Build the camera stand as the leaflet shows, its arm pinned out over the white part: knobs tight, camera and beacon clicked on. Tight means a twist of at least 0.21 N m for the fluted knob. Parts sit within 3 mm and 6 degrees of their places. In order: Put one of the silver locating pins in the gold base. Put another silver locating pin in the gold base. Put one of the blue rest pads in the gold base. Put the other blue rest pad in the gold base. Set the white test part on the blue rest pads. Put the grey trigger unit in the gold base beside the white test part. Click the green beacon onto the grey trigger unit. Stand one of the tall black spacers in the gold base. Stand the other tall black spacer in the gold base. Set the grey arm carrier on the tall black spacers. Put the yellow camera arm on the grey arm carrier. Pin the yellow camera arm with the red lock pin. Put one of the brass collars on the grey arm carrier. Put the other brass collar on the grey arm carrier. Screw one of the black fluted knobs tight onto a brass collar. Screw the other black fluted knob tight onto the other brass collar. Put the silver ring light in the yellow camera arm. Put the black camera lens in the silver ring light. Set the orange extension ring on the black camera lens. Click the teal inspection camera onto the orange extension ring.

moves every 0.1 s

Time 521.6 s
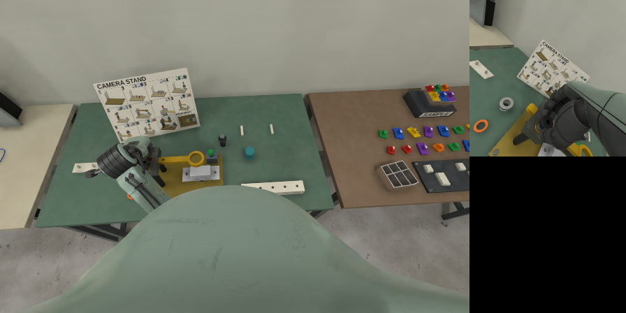C561 R417674343500600500484500599022t513534648i531573649m509577650r487550570e482660263

R502500500500515500500t512525493i498490497r500501497
Rt513526492r500501498
Rt514526492
hold
Rt515526492
hold
Rt512520495i498492497m500489495
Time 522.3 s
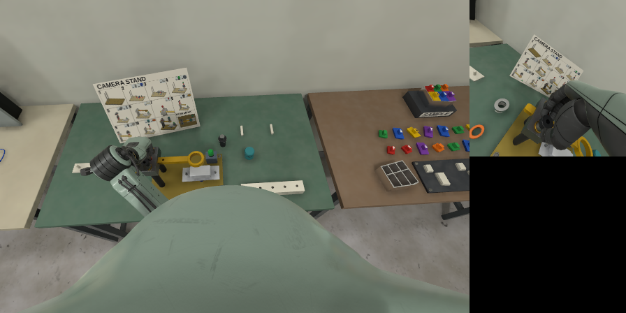C561 R417674343500600500492500600021t513535648i532574650m507577650r486551568e480659264

R502499501t504507499i499497499m500496499
Rt499500500i499500500m500501500
Rt500499500i500501500
hold
Rt500500499i500500499m500501500
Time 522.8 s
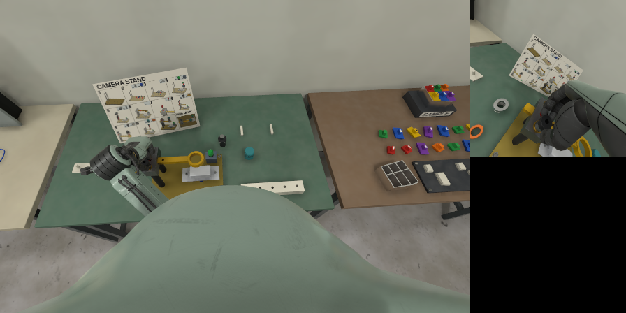C561 R417674343500600500493500600025t513532648i532576650m507577650r486551568e480659264

Rt500498500i500502500m500503500
Rt502494500i499508500m500507500r500499503
Rt505491500i499513500m500509499r500498507
Rt505494500i499509500r500497508
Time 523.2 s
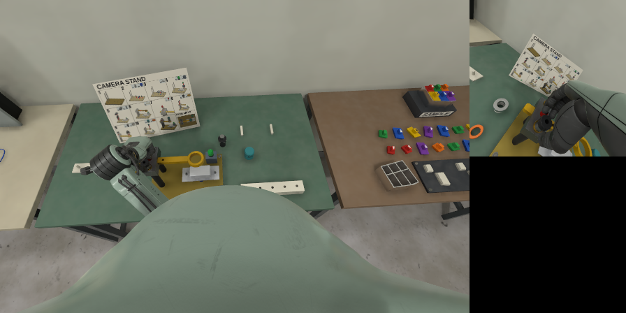C561 R417674343500600500493500600042t516525648i531586650m507586650r487549573e480659264

Rt504498500m501504500r500499507
R500498499r500500505
R499489499t501497500i500504500m501504500r500500503
R496481499t501493500i500507500m500507500
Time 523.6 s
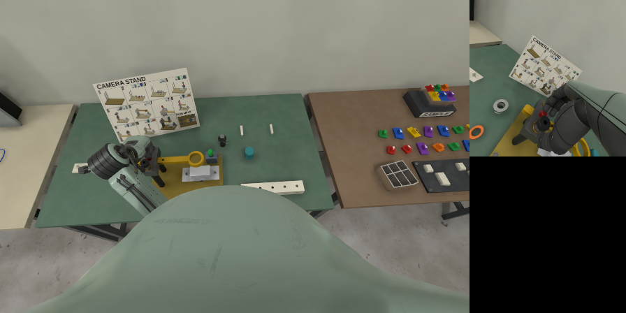C561 R416671343500600500493500600048t519523648i531590650m508590650r487549579e479659264

R480489498499502499500t501490501i500510500m500510500
R463504498499504499500t501489500i499510500m500511500
R458521505500504500500t500489500i499511500m500511500
R462533514500503500500t500491500i500508500m500508500
